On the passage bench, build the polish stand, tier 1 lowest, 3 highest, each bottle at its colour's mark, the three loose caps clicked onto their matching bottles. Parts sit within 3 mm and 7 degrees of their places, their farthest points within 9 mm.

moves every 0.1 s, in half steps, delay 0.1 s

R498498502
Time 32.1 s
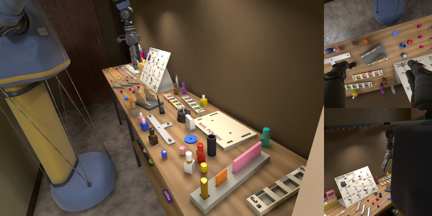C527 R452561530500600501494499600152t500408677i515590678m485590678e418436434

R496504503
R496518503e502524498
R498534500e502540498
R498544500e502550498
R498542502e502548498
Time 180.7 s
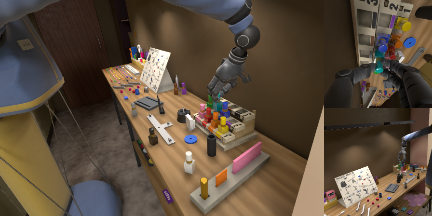C527 R548588434476588540412497452010t500484675i515517678m485515678e467469362

R498508502
R496510503
R496514503
R496518503
R496518501
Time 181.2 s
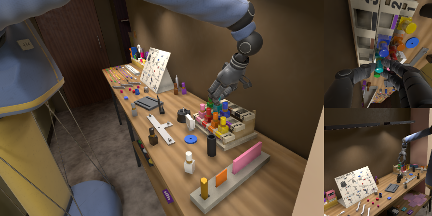C527 R549591434475587542412497453010t500484675i515517678m485515678e468472362

R496510501
hold
Rt500519492i500482493m500485494
Rt500521490i500480492m500483493
Rt500517493i500484494m500486495
Rt500506498i500495498m500495498
Rt500499500i500501500m500501500
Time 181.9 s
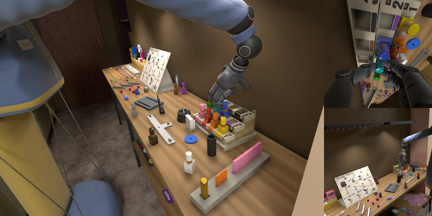C527 R549593434475587542412498453011t500483676i515518678m485516678e468473362

Rt500498500i500502500m500502500
Rt500497500i500503500m500503500
Rt500496500i500504500m500504500
Rt500492500i500508500m500509500
Ri500506500
Rt500495501m500505500
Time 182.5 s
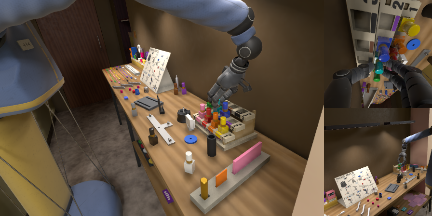C527 R549594434475587542412497453027t500475676i515525678m485524678e468473362

hold
R496492503
R498472502
R497450505
R491438516498500498500
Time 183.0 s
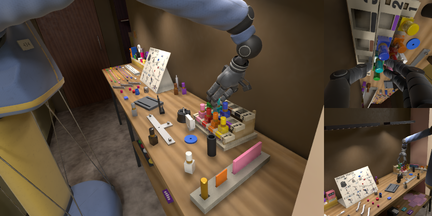C527 R549590434475587542412498453031t500473677i515526678m485526678e467470361

R482444536496498499500
R472464572493498497500
R464486604493498497500
R456496626491500494500
R451496635488500492500
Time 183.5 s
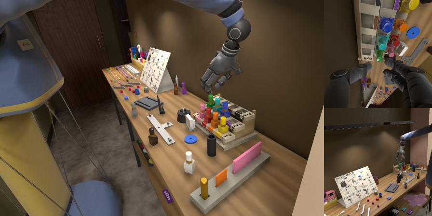C527 R543582450477590538412498452031t500473677i515527678m485526678e468465366

R448496639486498492500
R448496639484498493500
R450496639484498491500
R450496641484498489500e516486611
R450496639484498489500e512486622
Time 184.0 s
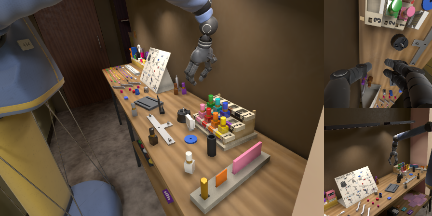C527 R531582485484595525413498451031t500473677i515527678m485526678e472462389

R448496641484500489500e508488633
R450498639484500489500e501492640
R450496639484498489500
R449498637486498488500
R449500637486498490500
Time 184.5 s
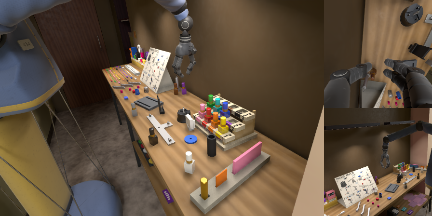C527 R518581521493599511413499450031t500473677i515527678m485526678e472458425

R454516628488498492500
R459536613490498492500
R470562583493500493500
R481576550493500493500e484556580
R490570522e491548550
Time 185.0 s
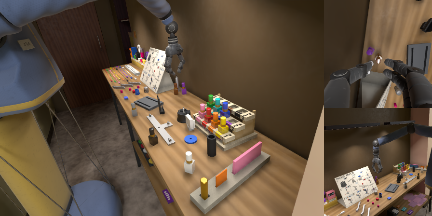C527 R508591549499600501413499450031t500473677i515527678m485526678e466467455

R495550507
R498524498
hold
R498498498500500498500
hold
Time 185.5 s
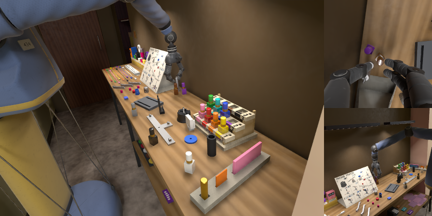C527 R507601551500600500414500450031t500473677i515527678m485526678e466471458

hold
R498508498500502500500
R497520496
R497532496500502500500
R500536498t500504500i500497500m500496500
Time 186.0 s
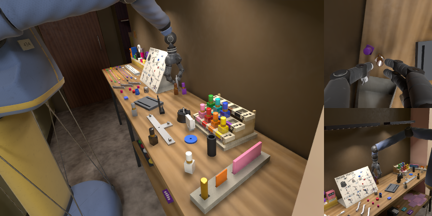C527 R507604550501600500413500450031t500473677i515527678m485526678e466474458

R498532498t500512500i500489500m500489500
R498522500m500489500
Rt500505500i500490500m500495500
R496500501i500499500m500496500
Rt500509496i500494497m500494497
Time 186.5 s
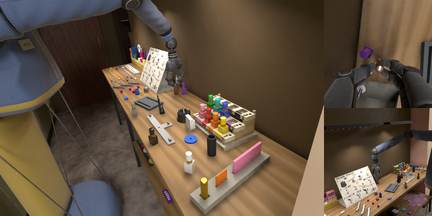C527 R507610550501600500413500451013t500482677i515517678m485517678e466477459

Rt500519492i500488495m500487495
Rm500489495
R498498500i500488496m500488496
Ri500487495
Ri500488495
Rt500515493m500489495
hold
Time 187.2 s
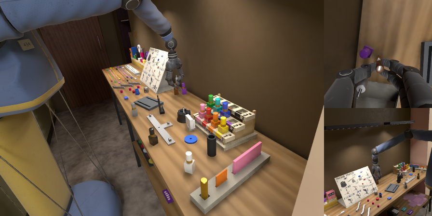C527 R507610550501600500413500451008t500485676i515517677m485515677e466477459

hold
R498498498
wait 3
R498488500
R498472500
R498448500500504500500
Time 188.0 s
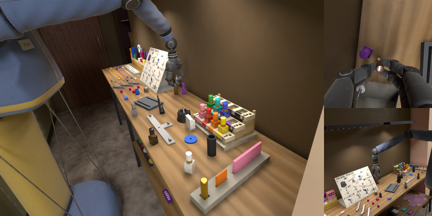C527 R507609550501600500413500451008t500485676i515517677m485515677e466476458

R498426498500506500500
R497396496500510500500
R497376494498514500500t500517492i500486495m500487495e490428490
R500368480498518502500t500520491i500484494m500485494e492426479
R502376463498520502500t500522489i500482493m500484493e497434462
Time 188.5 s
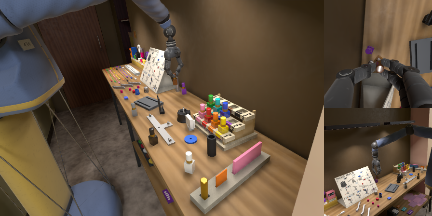C527 R507585549501600500409501458008t500485676i515517677m485515677e465459453

R505412436498520502500t500523489i500481492m500483493e507454436
R507450415498520502500t500522489e513470423
R517480391500522502500i500482492e521488401
R526492375500526502500e523500390
R535498366498530502500e518504387
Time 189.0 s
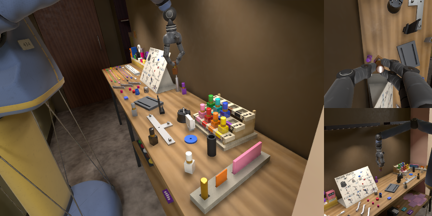C527 R512569525500600500402500479008t500486676i515517677m485515677e469451428

R539498367498532502500e513508394
R545496366498532502500e503488404
R548498371498532502500e497484415
R552494373500532502500e495488418
R555496376500532502500
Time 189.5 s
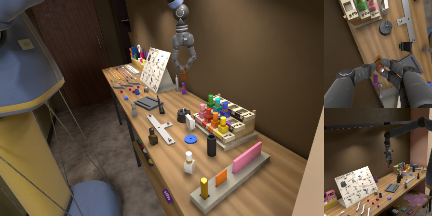C527 R523569493498600500400498505008t500486676i515517677m485515677e470448402

R559496374498530502500
R561498375498530502500
R564498379500530500500
R566496380500528500500e496516446
R570494382500526500500e497514462
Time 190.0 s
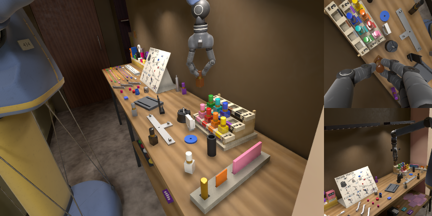C527 R539569460496600501405496532008t500486676i515517677m485515677e469451382

R575494387498524500500
R579498394498522498500
R578500405500518498500
R564518426500514498500
R544538451498510498500t500521490i500482493
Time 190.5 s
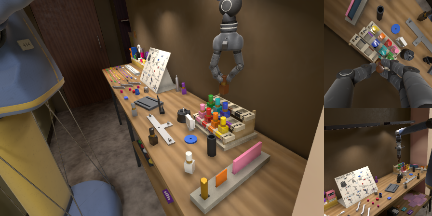C527 R560570432496600502413495550008t500486676i515517677m485515677e469456378

R522546478498506498500
R507542495
R498522502
hold
hold
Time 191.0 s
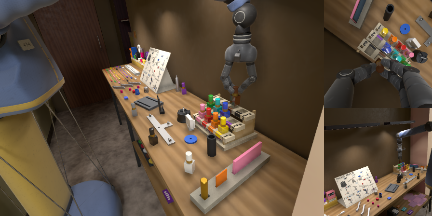C527 R565579427496600502415496553008t500485676i515517677m485515677e471462379

hold
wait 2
R496498503
hold
R494496503
hold
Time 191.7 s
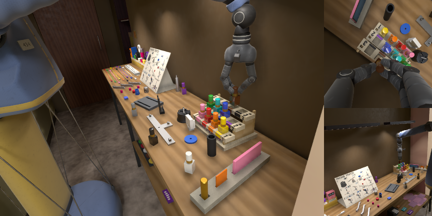C527 R564579428496600502415496553008t500485676i515517677m485515677e471462379

hold
R498496502500502500500t500520491m500484494
R498500502498504500500
R496506501496506499500
R494510501494506499500
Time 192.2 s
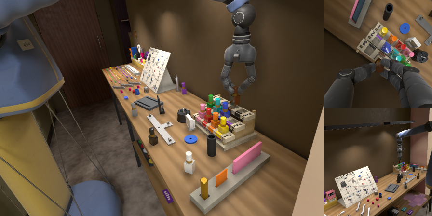C527 R564580428496600501417497555008t500485676i515516677m485515677e471463380

R494508499
R496510501
R498514500t500519491i500483493m500485494
R498516500i500484493m500486494e507516517
R498516500
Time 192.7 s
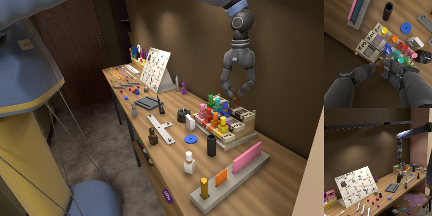C527 R564585427496600499417497556008t500485676i515517677m485515677e472465381

R496512503
hold
hold
hold
Rt500515494i500487495m500489496
Rt500505498i500495499m500496499
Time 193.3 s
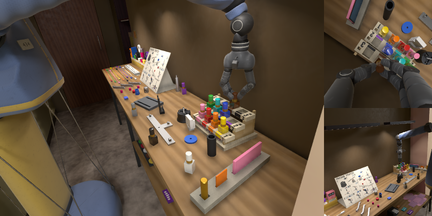C527 R564586427496600499417498556010t500484676i515517678m485516678e472465381

Rt500499500i500501500m500501500
Rt500498500i500502500m500502500
Rt500497500i500503500m500503500
Rt500496500i500504500m500504500
Rt500490500i500510500m500510500
Ri500510500
Ri500505501m500505501
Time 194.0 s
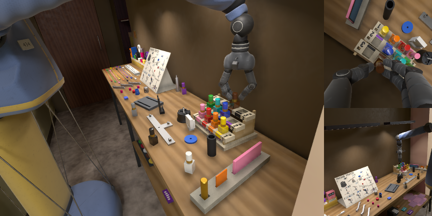C527 R564587427496600499417498556030t500474676i515527677m485525677e472466381

Ri500500501
R496492501
R496472501
R494452503t500500501
R481450509
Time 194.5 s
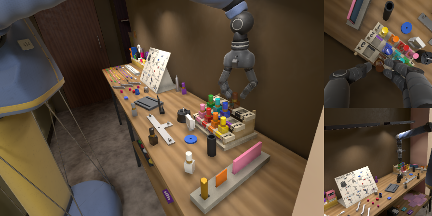C527 R564582427497600499417498556031t500472676i515526678m485526678e471463380

R463468519
R433486532500502500500
R407496547
R385498559500504502500e486490458
R374500565500504502500e488490466
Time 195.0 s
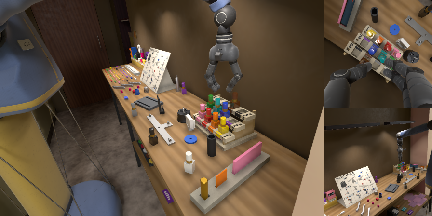C527 R543578438497600499419498558031t500473677i515526678m485526678e468458370

R366500569500504500500e488492468
R366500569500504500500
R366498569502506502500
R366500569502506502500
R366500567500506502500e503504504
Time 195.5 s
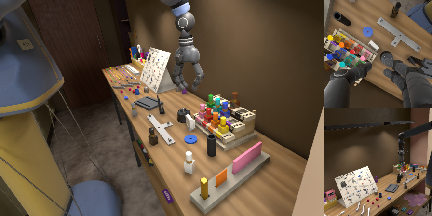C527 R512578453499600499421500561031t500473677i515526678m485526678e465456363

R366500569500504502500e505498517
R368498570500504502500e504474534
R368498568500506502500e504468544
R366498569500506502500e507476550
R366500569500506502500
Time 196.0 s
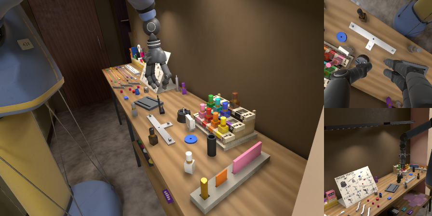C527 R478578470500600499424500565031t500473677i515526678m485526678e466450372

R368502568500506500500
R370510568e519512570
R385530559500504502500e519522574
R401554550500504502500
R433576534
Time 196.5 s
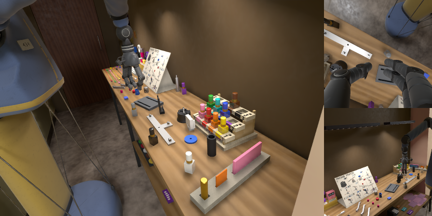C527 R448584486500600499427501568031t500473677i515526678m485526678e471454391

R459586520
R481576509e515558518
R491552504502502500500e508540511
R494526501e504522499
Re501514496
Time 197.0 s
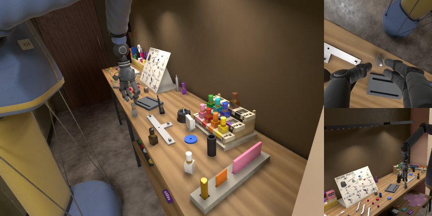C527 R442600488500600500428500569031t500473677i515526678m485526678e474466398

hold
hold
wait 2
R500498502
hold
hold
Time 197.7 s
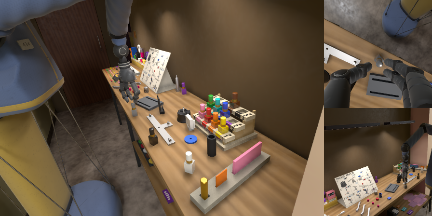C527 R443600488500600500428500569031t500473677i515526678m485526678e474466398

hold
R498508502
R498520502498502500500
R498530502
R498532502t500505500i500495500m500495500
R498528502t500512500i500488500m500488500
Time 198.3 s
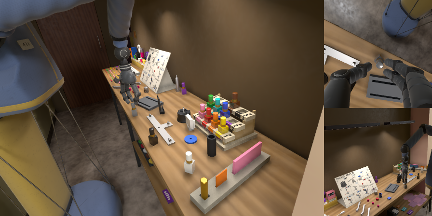C527 R443606489500600499428500570029t500474677i515525678m485525678e475471399

R498518500t500503500i500499500m500499500
R496508501t500509497i500493498m500493498
Rt500518493i500486495m500486495
R498498502t500526488i500478492m500478492
Rt500524488i500480492m500479492
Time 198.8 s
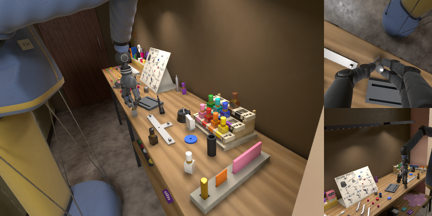C527 R443609488500600499428500570009t500485675i515517677m485516677e475473399

Ri500480492
hold
hold
R498486502i500481492
R498472502
R496450503
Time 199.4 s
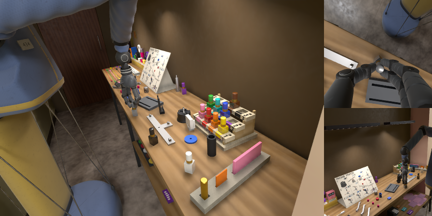C527 R443607489500600499428500570007t500485675i515516677m485515677e475471399

R496430501500498500500e490448488
R502402500500496500500e484426478
R511382496500494500500e478414465
R532380486500492502500e472414446
R559388477500492502500t500522489i500482492m500482492
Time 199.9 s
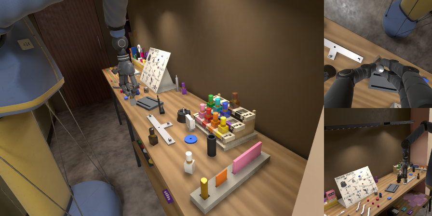C527 R445585488500600500426500567007t500485675i515516677m485515677e470452392

R587414466500492502500
R606442457500490502500
R619470450500490502500e482490434
R625486447500490500500e486498446
R623496449500488500500e491504459
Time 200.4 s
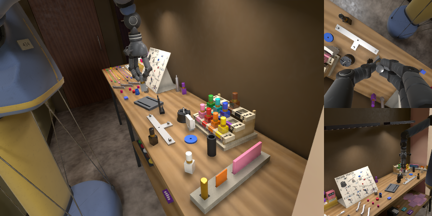C527 R470569477498600501420498560008t500485675i515516677m485515677e465445374

R625498447500488500500e492506469
R625496447500488500500e496508478
R625496447500488498500e498504488
R623498448500488498500
R623498448500488498500
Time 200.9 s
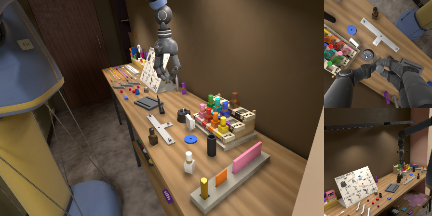C527 R507569461496600501414496550008t500485675i515516677m485515677e463445369

R623496448500490498500
R623496449500490498500e511508528
R625498449498490498500e513508540
R625496449498490498500e517514550
R617498453500492498500e520522553
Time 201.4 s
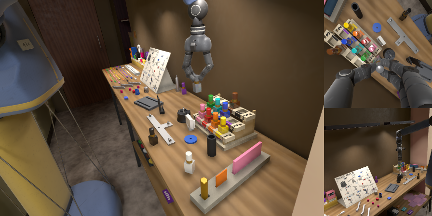C527 R536569449495600501410495543008t500485675i515516677m485515677e466447375

R608502456499494496500
R585520464497494496500
R559538475
R529548491
R510540498499498496500
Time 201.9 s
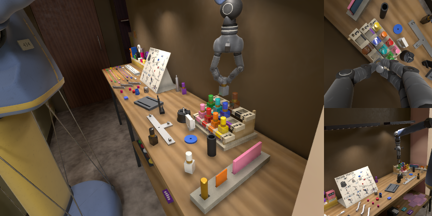C527 R559575439494600501408495539007t500485675i515516677m485515677e470455386

R499524504500498498500
hold
hold
hold
hold
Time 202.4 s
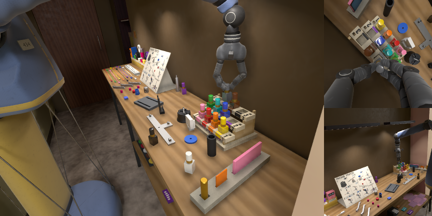C527 R560579439495600501408495538008t500485675i515516677m485515677e471457386

R496498501
R494498501
hold
hold
hold
R498500500
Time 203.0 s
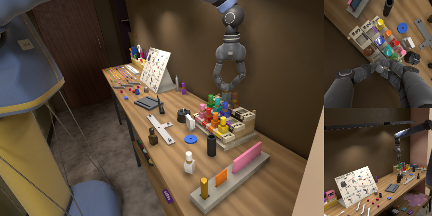C527 R559579439495600501408495538008t500485675i515516677m485515677e471457386

R498506498502498498500
R498508498
R498506498
R498510502
R496516503
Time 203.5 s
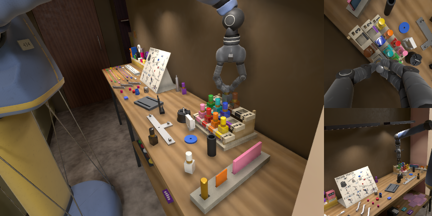C527 R559583438496600501407496537008t500485675i515516677m485515677e471459384

R496518503
R498516500
R498508500
hold
Rm500481491
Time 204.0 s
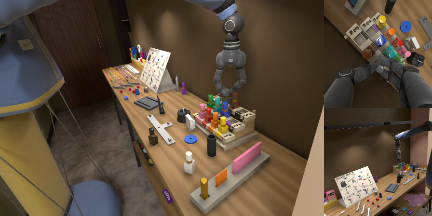C527 R559586438496600501407496537008t500485675i515516677m485515677e472461384

hold
Rt500517493i500486495m500485494
Rt500506498i500495499m500495499
Rt500499500i500501500m500501500
R496500501t500498500i500502500m500502500
Rt500497500i500503500m500503500
Rt500496500i500504500m500504500
Rt500491500i500509500m500509500
Rt500492501i500510501m500510501
Ri500506501
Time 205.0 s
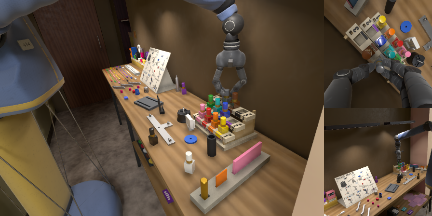C527 R559586438496600501407496537024t500477676i515523677m485523678e472461384

Ri500501500m500502500
R496492503t500499500
R496470503t500499500i500499500m500499500
R494450503
R488452512502500500500
